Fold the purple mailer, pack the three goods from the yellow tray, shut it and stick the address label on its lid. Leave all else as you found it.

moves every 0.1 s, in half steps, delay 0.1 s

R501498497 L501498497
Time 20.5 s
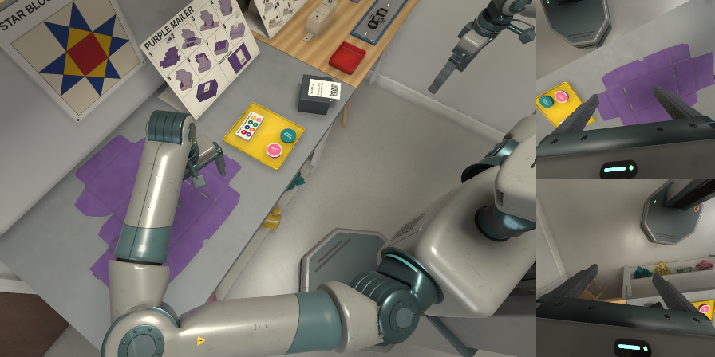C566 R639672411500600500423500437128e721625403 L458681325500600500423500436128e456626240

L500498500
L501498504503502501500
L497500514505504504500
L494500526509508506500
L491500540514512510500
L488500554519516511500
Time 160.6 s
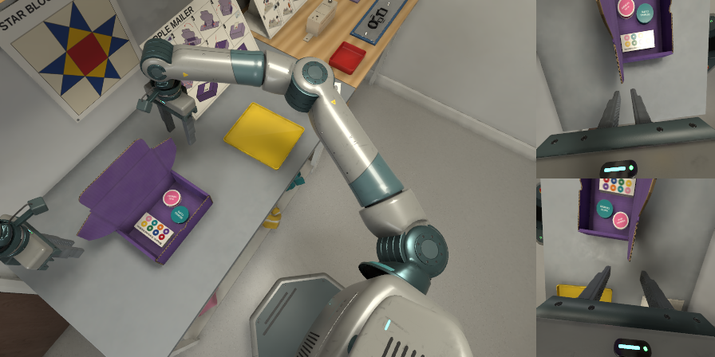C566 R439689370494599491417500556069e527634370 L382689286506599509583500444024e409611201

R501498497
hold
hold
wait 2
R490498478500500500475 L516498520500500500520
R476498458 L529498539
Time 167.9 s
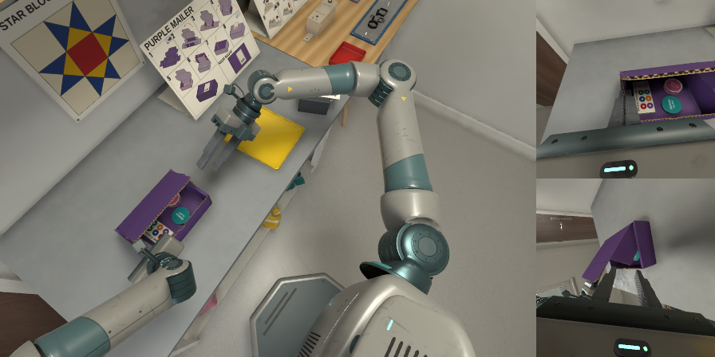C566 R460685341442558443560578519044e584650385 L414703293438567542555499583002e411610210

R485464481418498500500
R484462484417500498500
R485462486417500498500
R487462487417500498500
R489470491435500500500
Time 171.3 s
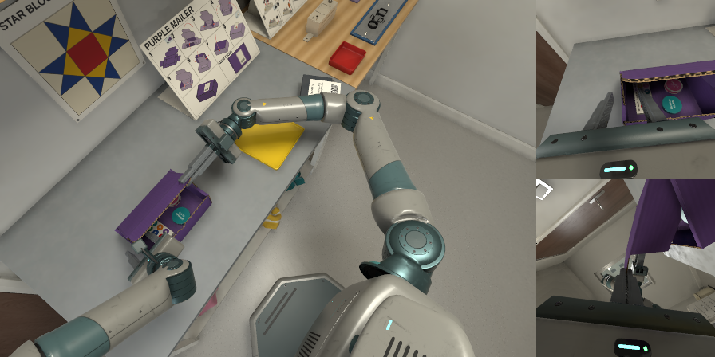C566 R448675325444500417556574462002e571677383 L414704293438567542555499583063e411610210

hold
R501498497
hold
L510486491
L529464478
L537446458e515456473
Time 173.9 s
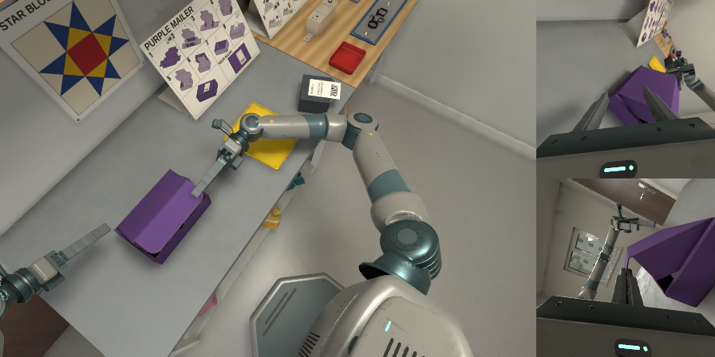C566 R452689322444500417474595518002e576695378 L392696301544553572570429509080e398654172

R493520504543502563500 L585510621504506495500e499510609
R490520507543502563500e483536482 L582524607e503510590
R488518508542500559500e482532483 L570534583
R492512506532500544500e482522488 L548532550
hold
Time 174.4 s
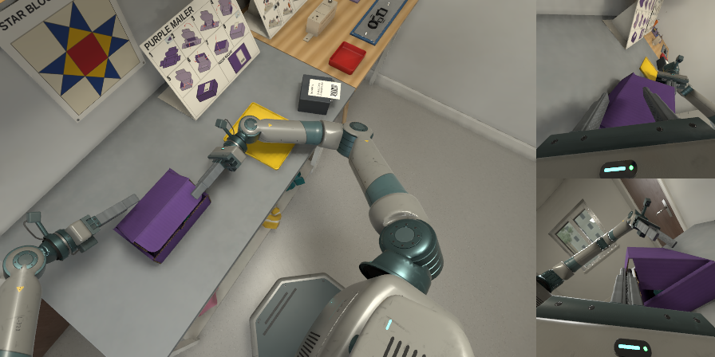C566 R450694323444500417440568541002e574703375 L406701322550550571568426505080e398658192

L510506508
hold
hold
hold
hold
hold
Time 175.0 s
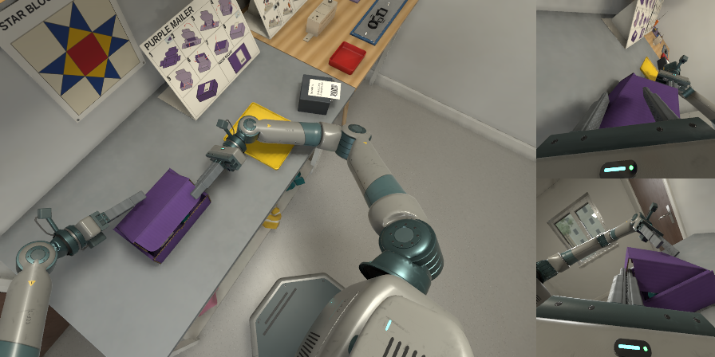C566 R450694323443500417435562544002e573704374 L408703325549550571568427505080e398659194

hold
R501496502
hold
hold
R502498499
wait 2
R503494498490500485500 L501508497
R505488497478500467500 L502516499
R505482497469500454500 L502526499
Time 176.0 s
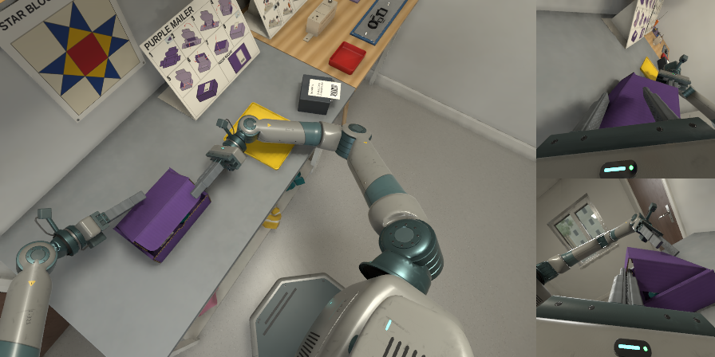C566 R450694324443500418438565543002e573704374 L408703324549550571568427505080e398659194

R507480496465500449500 L502526499
R507480496464500447500 L503520498
R508478494463500445500
R508478494463500445500
R508478494465500449500
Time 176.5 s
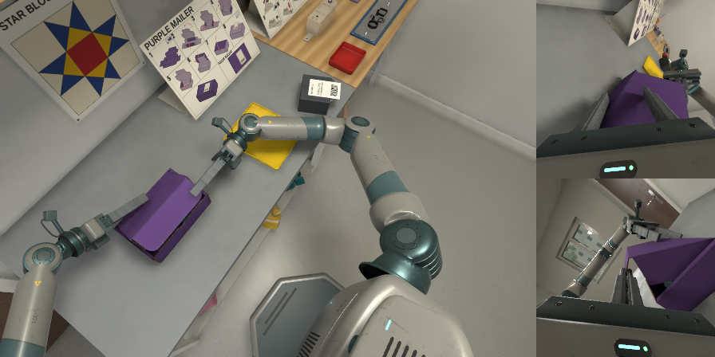C566 R451690323443500418466591523002e574698377 L408707325549550571568427505080e398662194

R507484496475500464500 L501500497
R505490497485498478500
hold
R502498499
hold
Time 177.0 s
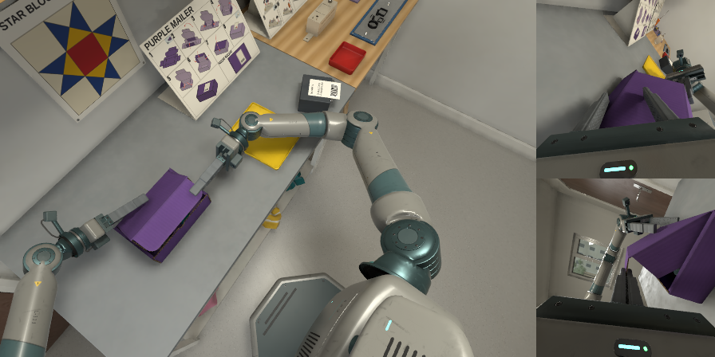C566 R452688323443500418485598510002e575694379 L408708324549550571568426505080e398662194

hold
hold
R502500499502500499520 L502498499
hold
hold
hold
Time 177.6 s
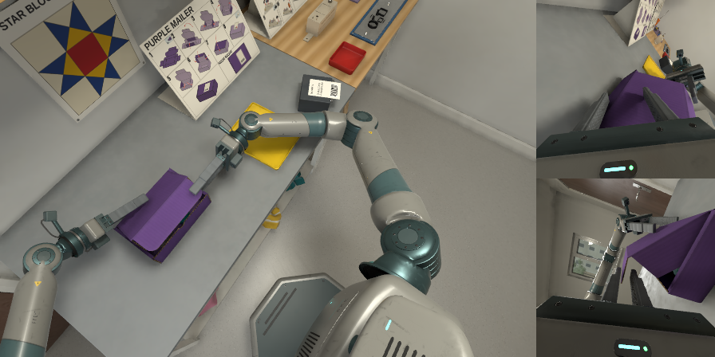C566 R452688323444500417486599510022e575694379 L408708324549550571568426505080e398662194

R511498512
R529498539
R543484556
R548462560
R536440536508500504500
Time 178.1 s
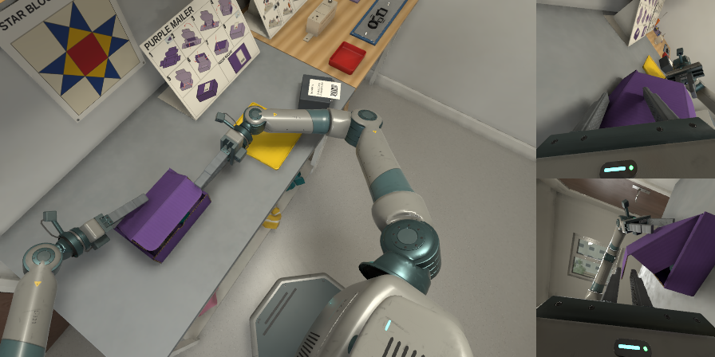C566 R456687329444500417486599510022e578693379 L408707324549550571568426505080e398662194

R517430503521498513500e503450515
R494440470539496522500
R477462445555494528500
R468486435566494533500
R465498430570494535500
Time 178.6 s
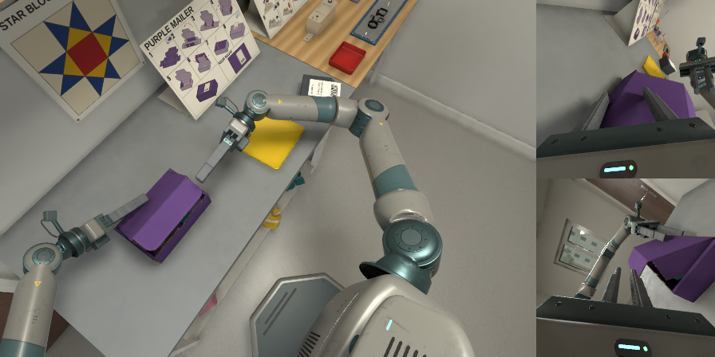C566 R457677327445511418475592530022e579684382 L408707324549550571568426505080e398662194

R463502431571494537500
R462502429571494537500
R460502430572494538500
R460502433572492538500
R460500433572492538500
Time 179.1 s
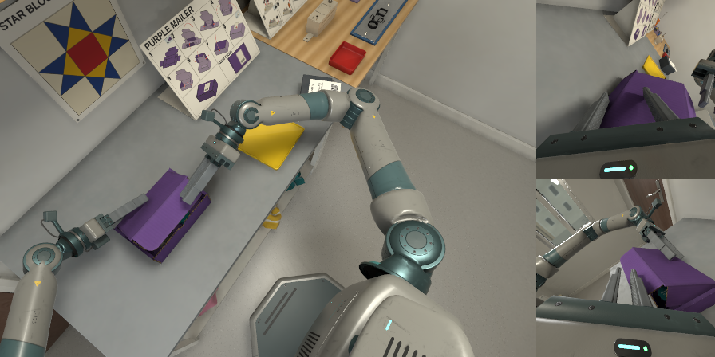C566 R449678313442535427453559566022e570674384 L408707324549550571568426505080e398662194

R461500435571494537500
R461498435571494537500
R462498436570494535500
R467496448559496530500e433442487
Re458460492
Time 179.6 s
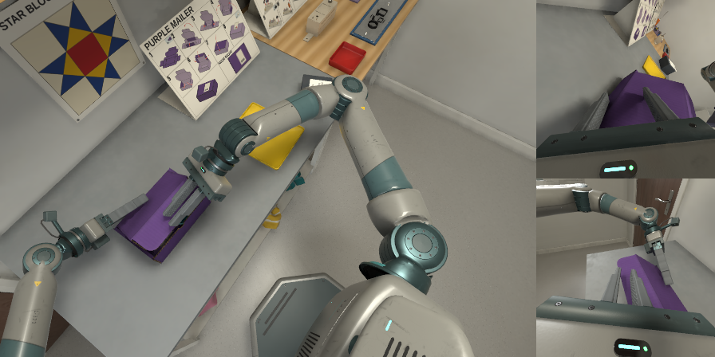C566 R441678301434551445440509580022e557662383 L408707324549550572568426505080e398662194

hold
R499498496505500504500
hold
hold
R502498499500500500478
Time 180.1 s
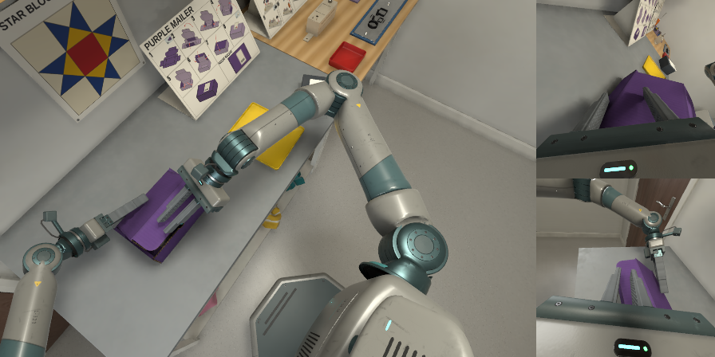C566 R439678298431553451440496580022e552656382 L408707324549550572568426505080e398662194

hold
hold
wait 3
R501500497
R500518500
R497538502
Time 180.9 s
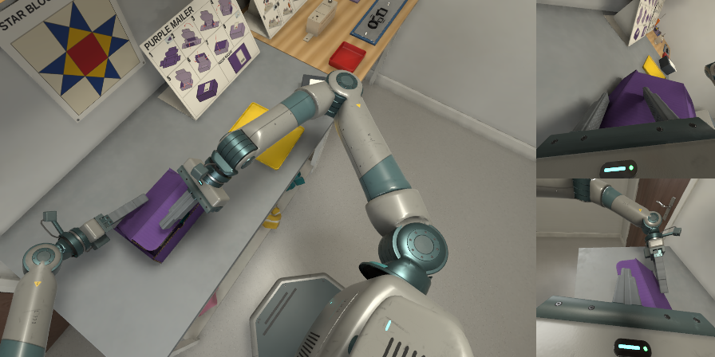C566 R439678298431553451440496580000e552656382 L408707324549550572568426505080e398662194

R493554504
R488558508
R483556511
R477554516
R475548520
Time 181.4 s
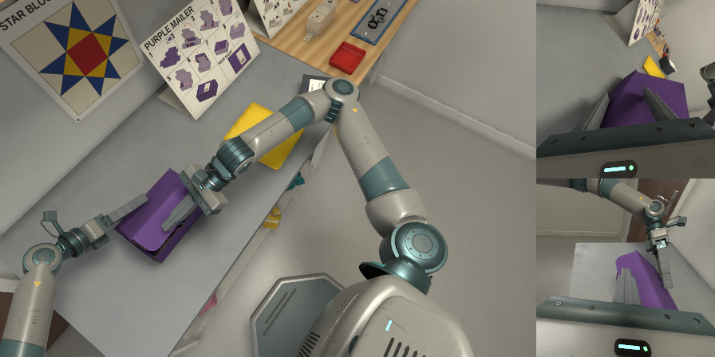C566 R437688299431553450440496580000e552662382 L408707324549550572568426505080e398662194

R478546517
R488544511 L502508499
R499544503 L503514501
R507544496e504520499 L503520501
R510546493 L503524501
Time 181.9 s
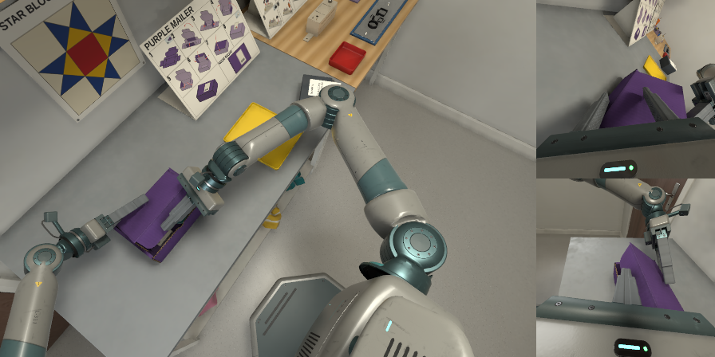C566 R434697302431553450439496579000e551668381 L408709324549550572568427505080e398662194

R512546492 L504528499
R510544493 L504528499
R508532494
L504514499
hold
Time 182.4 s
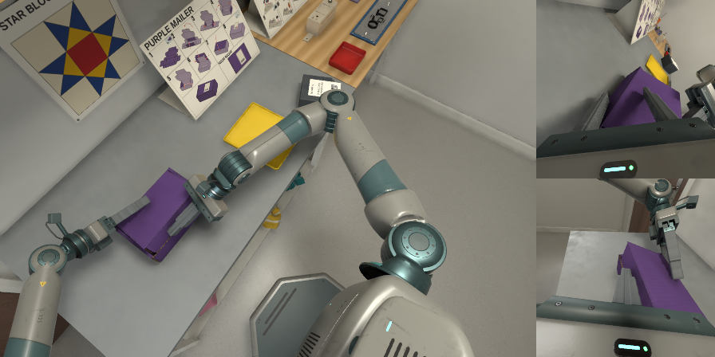C566 R436705300431553450440496580000e552673381 L408712325549550572568427504080e398665195

hold
hold
R512490492 L504510499
R523476487 L503512501
R532446486 L503514501
R531422496 L501516502
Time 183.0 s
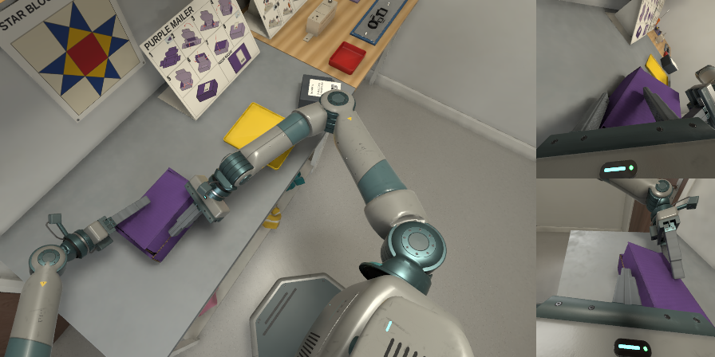C566 R437705300431553451440496580000e553673381 L408713325550549572567426504081e398666195

R512414518
R490426538e507450507
R468458553e497468502
R459492554e496490501
R469528543
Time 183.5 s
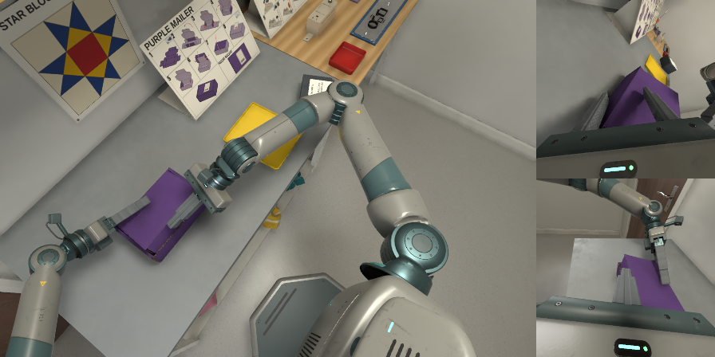C566 R438691303431553451440496580000e555665383 L408713325550549572567426504081e398666196

R482552527
R498566511 L496504505
R506570501 L491498508
R508562497 L485488513
R508552494 L485472513
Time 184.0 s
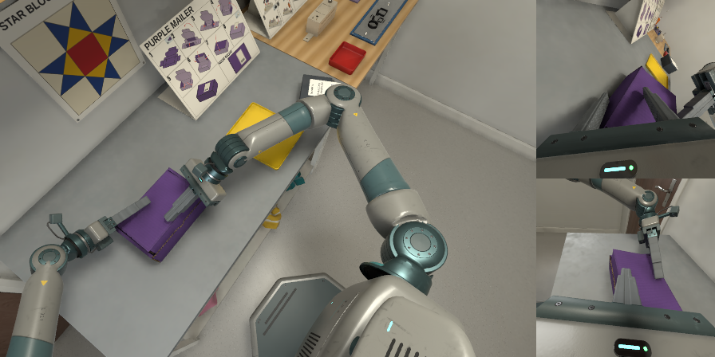C566 R434700309431553450440496580000e555670382 L407714325550549571567426504080e398667196

R507538496 L487462509
R505524497 L489460505
R503514498 L495470503
hold
R502502499
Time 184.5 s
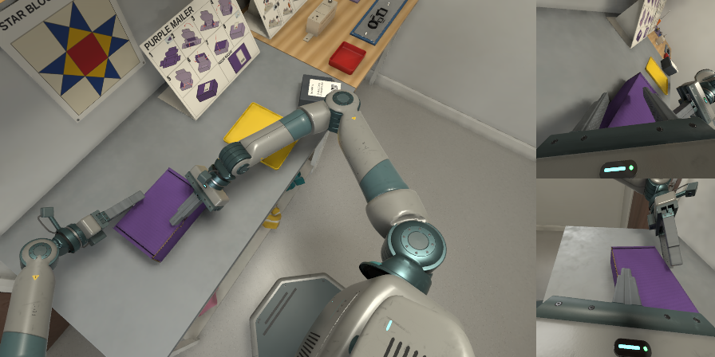C566 R435708308431553451440496580000e557674382 L405708327549550571568427505080e398663199

hold
hold
R514468507500500500540 L493476486
R531438518503500501540e531460513 L485456471499504503500
R556416537507498503540e561446519 L479446451498514516500
R582418553513496505512e587448518 L481450436499526530500
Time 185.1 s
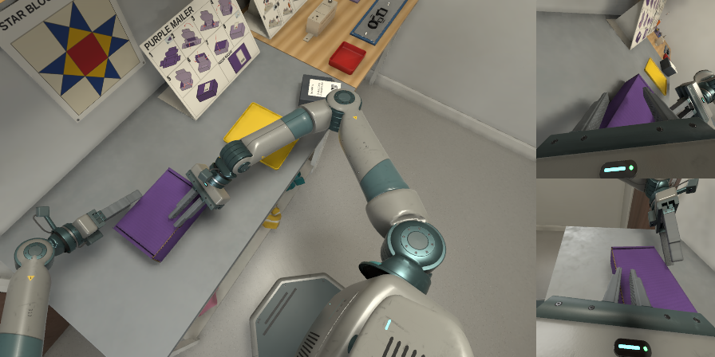C566 R436705310431553451440496580034e558673382 L403705326549550571568427505080e398661197

R605442574518494509500e621460515 L482462427496536544500
R621466590525494512500 L483474425496544551500
R632484599528492513500 L483480422495546554500
R637490603531492513500 L483484422494548555500
R640494603532490515500 L481484421494548555500
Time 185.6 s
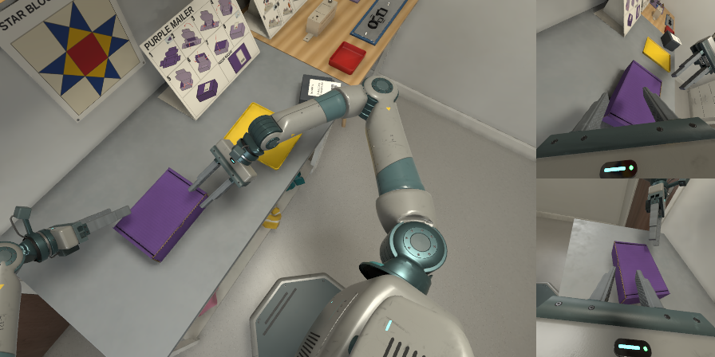C566 R456694324429555456438482577046e583664385 L399698313548565559584448488080e398651193

R640494603533490514500 L479484422494548555500e505442487
R638494605533490514500 L478484421494548555500
R638494605532492512500 L478482421495548557500
R638494605533492514500 L477482424494548555500
R638494605533492514500 L477482431494544552500
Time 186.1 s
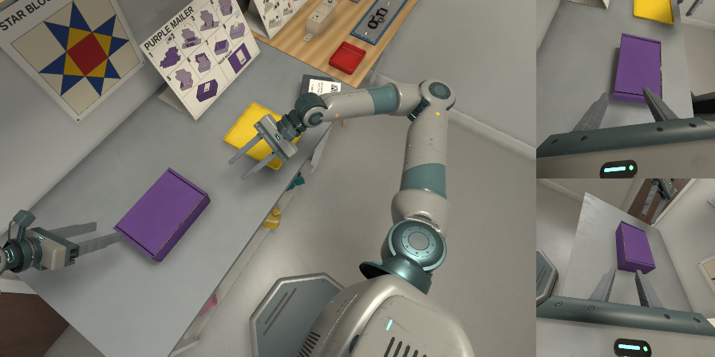C566 R483693345426556464437460566046e618661378 L395695298536583542590481460080e399640188

R637494606533490514500 L482486449496532537500
R637492606532490515500
R635494604531490513500e605466424
R635494604532492512500e592476426
R634496602533492514500
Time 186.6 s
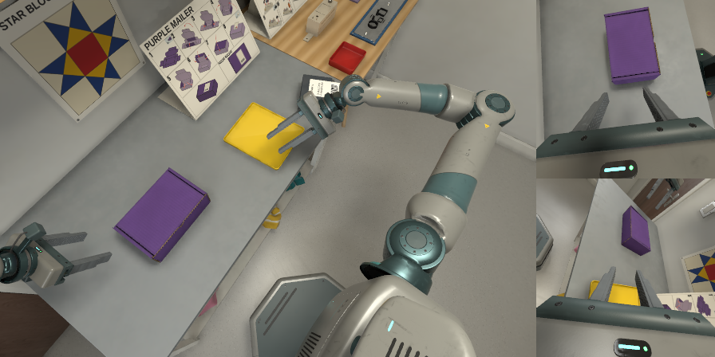C566 R510692367422556471438441552046e645654363 L392693289523591534582500443080e399635183

R635498600533492514500
R634504598532490515500
R631506597531490513500
R629508598531492513500
R628512597531492513500
